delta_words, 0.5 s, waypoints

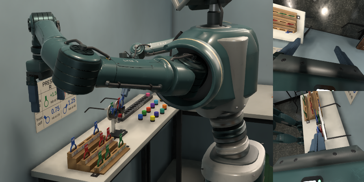R -57 456 1603, -27 71 -65, -93 0 38, 1. L -245 320 1060, 0 100 0, -38 0 -92, 110. Base. Camera 614, 0 27 96, 100 2 0

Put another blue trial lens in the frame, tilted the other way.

R down 22 tipaway 0 close 1 L right 0
